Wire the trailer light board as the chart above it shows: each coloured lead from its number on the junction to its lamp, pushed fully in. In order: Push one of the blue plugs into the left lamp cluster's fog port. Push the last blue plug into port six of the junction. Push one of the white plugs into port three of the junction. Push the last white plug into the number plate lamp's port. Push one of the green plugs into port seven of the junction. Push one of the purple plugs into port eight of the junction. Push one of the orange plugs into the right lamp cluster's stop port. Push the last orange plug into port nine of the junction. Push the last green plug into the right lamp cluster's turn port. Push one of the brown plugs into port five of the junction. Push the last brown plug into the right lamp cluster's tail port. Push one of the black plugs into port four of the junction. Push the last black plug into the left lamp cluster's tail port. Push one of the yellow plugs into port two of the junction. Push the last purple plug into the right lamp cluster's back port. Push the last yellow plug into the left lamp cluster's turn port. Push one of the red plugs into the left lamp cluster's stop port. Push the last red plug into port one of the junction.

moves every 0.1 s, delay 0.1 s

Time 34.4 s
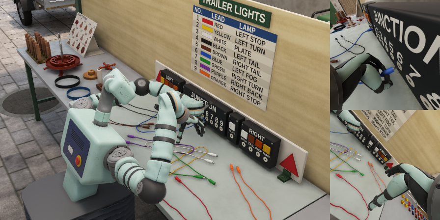C530 R522694541500600500584500554081t513490603i518589604m503590605e487702479 L550768684551585515553482417002t515472589i516453591m505463553e470708674

hold
Lt501492497m500500501
hold
hold
hold
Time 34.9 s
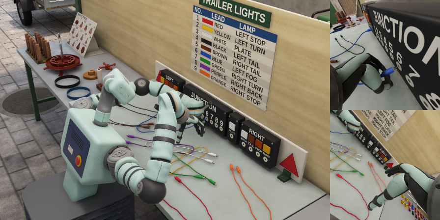C530 R522694541500600500584500554081t513490603i518589604m503590605e487702479 L550767684551584515553482417003t515473590i515453592m505462553e470708674

hold
L498498501
hold
L498498500
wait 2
L499499501
L499500502
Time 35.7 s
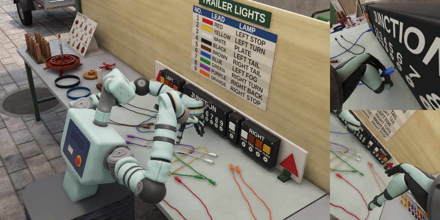C530 R522694541500600500584500554081t513490603i518589604m503590605e487702479 L550767684551584515553482417003t515473590i515453592m505462553e470708674

L500501502
L502501503
L503500504
L502499504
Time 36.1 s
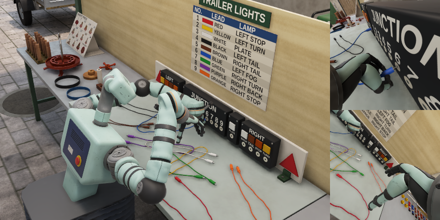C530 R522694541500600500584500554081t513490603i518589604m503590605e487702479 L551768685551584515553482417003t515473590i515453592m505462553e471709674

L501498502
L501496501
L500496501
L499496501t502490496i502510494
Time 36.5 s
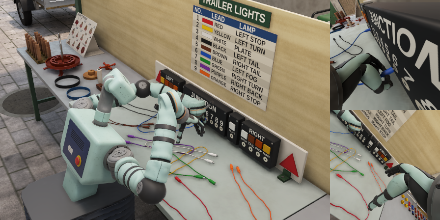C530 R522694541500600500584500554081t513490603i518589604m503590605e487702479 L552768686551584515553482417003t515473590i515453592m505462553e471710673

Lt502488495i502511493
Lt503486493i503513491
L500498500t502485493i502515490
Lt502484491i502516488
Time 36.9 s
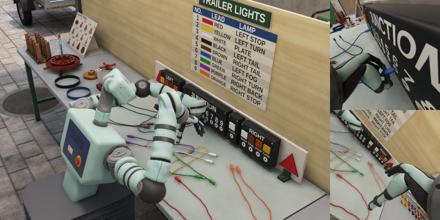C530 R522694541500600500584500554081t513490603i518589604m503590605e487702479 L552767686551584515553482417002t515472590i516453591m505462553e471710673

Lt503483491
hold
hold
hold
L500497501
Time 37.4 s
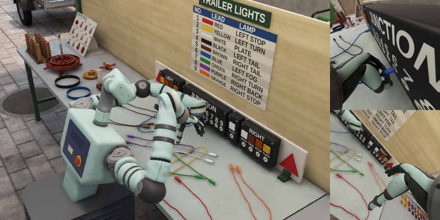C530 R522694541500600500584500554081t513490603i518589604m503590605e487702479 L552767686551584515553482417002t515472590i516453591m505462553e471710673

L502497502
L503498503
L504498504
L505498504
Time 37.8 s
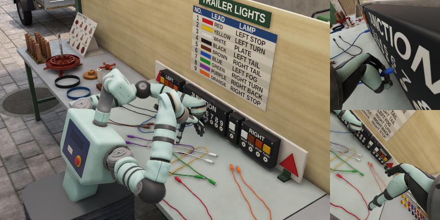C530 R522694541500600500584500554081t513490603i518589604m503590605e487702479 L553767686551584515553482417002t515472589i516453591m505462553e472711672

L504498504
hold
L501498502
L499498501
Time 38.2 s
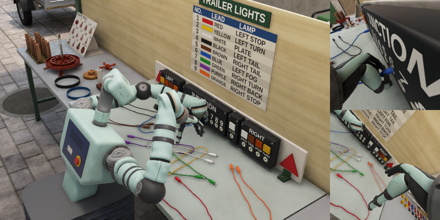C530 R522694541500600500584500554081t513490603i518589604m503590605e487702479 L554767687551584515553482417002t514472589i516453591m505462553e472712671

L498498500
L497498500
L498498500500500500500
hold
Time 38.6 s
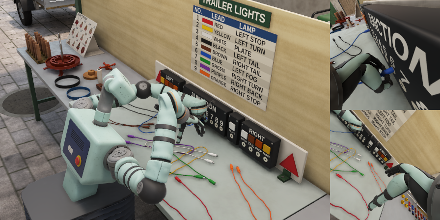C530 R522694541500600500584500554081t513490603i518589604m503590605e488702479 L553767686551584515553482417002t515472589i516453591m505462553e472711672

hold
L498498500
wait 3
Lt501490495i502511494
Lt500498499i500502499
Lt500501500i500499500
Lt500501500i500499500
Lt500502500i500499500
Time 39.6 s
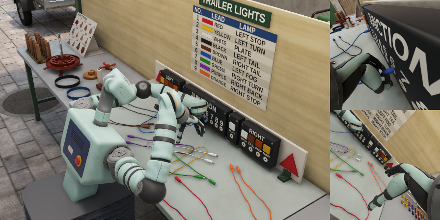C530 R522694541500600500584500554081t513490603i518589604m503590605e487702479 L553767686551584515553483417004t515473590i515451592m505462553e472711672

Lt500503500i500498499
Lt499508500i499491499m500501503
Lt498511501i498483499m500501506
Li498487500m500502506
Lt499504500i499493500
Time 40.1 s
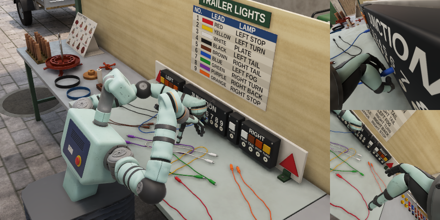C530 R522694541500600500584500554081t513490603i518589604m503590605e487702479 L553767686551584515553483417012t515479590i515446591m505462554e472711672

Li500499501m500501504
Lm500500504
L499498501m500500504
L499494500m500499505
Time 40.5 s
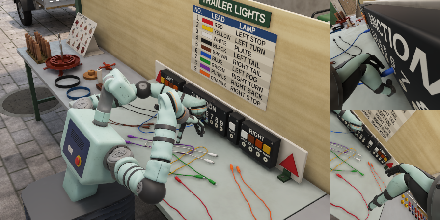C530 R522694541500600500584500554081t513490603i518589604m503590605e487702479 L553767686551584515553483417022t514485590i514436591m505464559e472711672

L496487499500501500500
L489475497501504500500m500499501
L484469491501508500500m500500499
L483473478501513501500
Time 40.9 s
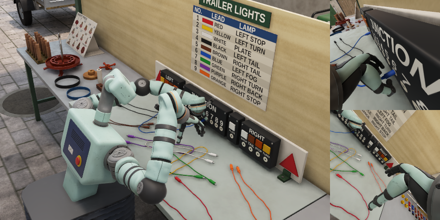C530 R522694541500600500584500554081t513490603i518589604m503590605e487702479 L552761686552584514551483416023t514485590i514436592m505463564e470705674

L487481465502517502500m500500499
L493489458503519502500
L497494456503519502500
L498496455502519502500
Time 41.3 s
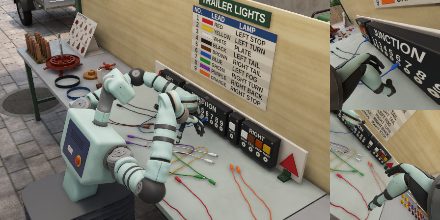C530 R522694541500600500584500554081t513490603i518589604m503590605e487702479 L547753672552585505529487405023t514485590i514436592m505463563e465694675

L497497455502519501500
L497498455502519501500
L497500456502518501500
L498502456503518500500
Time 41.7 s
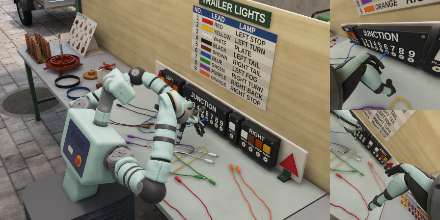C530 R522694541500600500584500554081t513490603i518589604m503590605e487702479 L546753651550586493501492400023t514485590i514436592m505463563e465691670

L498506455503519500500
L498514456502519500500
L498522458502518499500
L500526463502517499500
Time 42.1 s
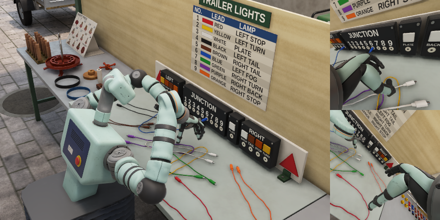C530 R522694541500600500584500554081t513490603i518589604m503590605e487702479 L545757631546587483473496404023t514485590i514436592m505463563e468692663

L503527471502515500500
L506526481501511500500
L507521489501508499500e509524497
L505513494500506499500e506519501
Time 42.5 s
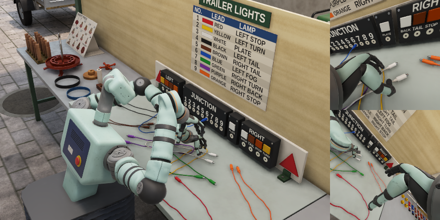C530 R522694541500600500584500554081t513490603i518589604m503590605e487702479 L547769617542588477453499412023t514485590i514436592m505463563e472700658

L502506498e503512503
Le502507501
hold
hold
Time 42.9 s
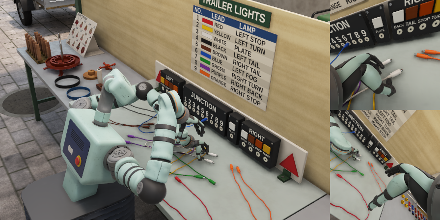C530 R522694541500600500584500554081t513490603i518589604m503590605e487702479 L548774615541587474448500415023t514485590i514436592m505463563e474706658

hold
hold
L504504498t500496500i500505500e504512497
L508510495e507523495
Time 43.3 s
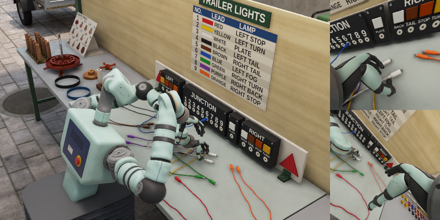C530 R522694541500600500584500554081t513490603i518589604m503590605e487702479 L549774615541587475448500415023t514485590i514436592m505463563e474706658

L508512495500499500500i500505500e507527495
L506511496t501497500i501505500e505523495
L503508497500499499500i501505500e503516496
L500504499t501498500i501505500e502510497
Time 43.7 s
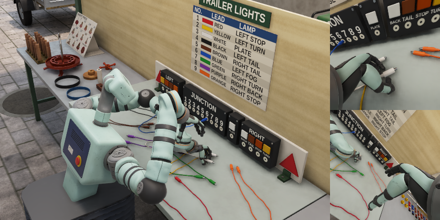C530 R522694541500600500584500554081t513490603i518589604m503590605e487702479 L553779613541588475449500414015t514480590i514443592m505463563e476715657

Lt500497500i500505500
Li500505500
Lt499496500i500505500
Lt500496500i501505500
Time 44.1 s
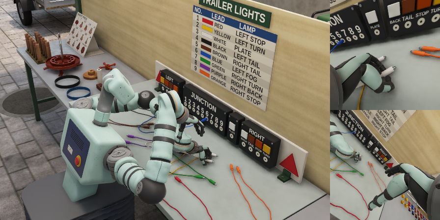C530 R522694541500600500584500554081t513490603i518589604m503590605e487702479 L553780613542587475449500414009t515478590i515448591m505463562e476717656

Lt500496500i501505500
Lt500496500i500499500
Lt500501500i500501500
Lt500494497i501507496m500500499
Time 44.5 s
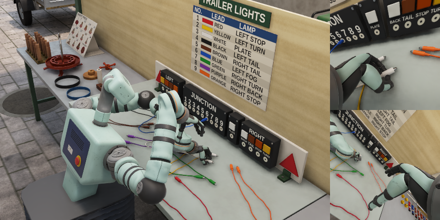C530 R522694541500600500584500554081t513490603i518589604m503590605e488702479 L553780613542587475449500414005t515474590i516451592m505463562e476717656

L499499500t501488494i503514492m500500497
L499493500500498500500t501482491i503516489
L498483501500496500500m500500497e500496498
L495470508499493500500t501486494i502513493m500500497e497487505
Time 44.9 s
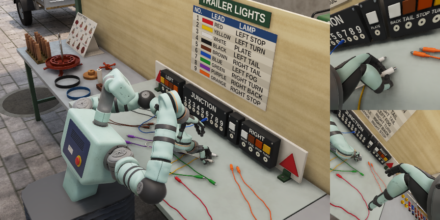C530 R522694541500600500584500554081t513490603i518589604m503590605e488702479 L553778613542587476451500413002t515473589i516454590m505463559e476716656

L491460518498489500500t502488495i502511494
L488460528498487500500t502490496i501510495m500500497
L485465536498487500500t502488494i502512493
L483470542498487501500t502486493i502514491m500500498
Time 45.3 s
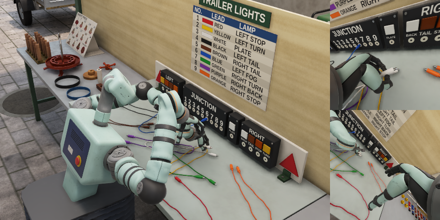C530 R522694541500600500584500554081t513490603i518589604m503590605e487702479 L549763622546587481466497406002t515473590i517453591m505463556e474706660

L483475546498486501500t502484492i501515490m500500498
L482482548498485500500t503483490i504516488
L481488549498485500500i504516489m500499498
L480494551497484500500e485497529
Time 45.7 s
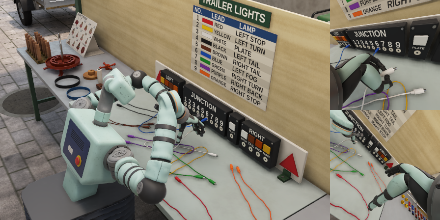C530 R522694541500600500584500554081t513490603i518589604m503590605e487702479 L542753643549586488487494401002t515473590i516453591m505463554e467697673

L480497551497484500500e484500529
L480499551498484500500e483500527
L481500551498484500500
L481502551498484500500
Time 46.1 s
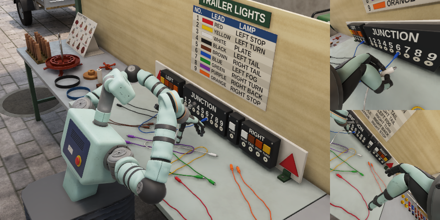C530 R522694541500600500584500554081t513490603i518589604m503590605e487702479 L535753665552586496510490401002t515472589i516453591m505462553e459695686

L480505550498485500500t501485492i503515490
L481508549498485499500t501488494i503513492
L483510548498485499500t501492497i502509495m500500499
L487513544499486499500t501493498i501508496
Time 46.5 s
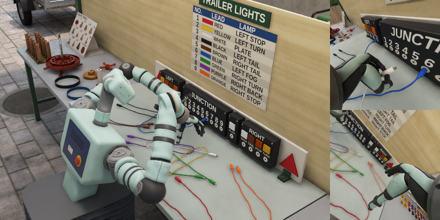C530 R522694541500600500584500554081t513490603i518589604m503590605e487702479 L527756688552585505533486407002t515473589i516453591m505462553e450697697

L492515538499487499500
L501516528499490499500
L508515520500492499500t501492496m500500501
L512512514500494499500t501490495i502509494
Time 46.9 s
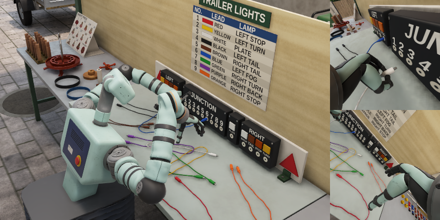C530 R522694541500600500584500554081t513490603i518589604m503590605e487702479 L526763703552585513548483414003t515474590i515453592m505462552e448702702

L513510510500496500500t501488494i502511493
L512506508500498500500t502486494i503513492
L509502507500499499500t502485492i503514490
L506499505t502483492i502516489
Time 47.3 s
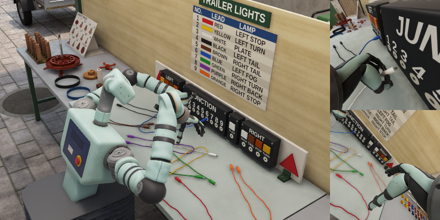C530 R522694541500600500584500554081t513490603i518589604m503590605e487702479 L532768708551585515553483417003t515473590i516453591m505462553e453707700

L503499503t502485492i503515490
L501499502t501489495i502511493m500500499
Lt501493498i501508496
hold
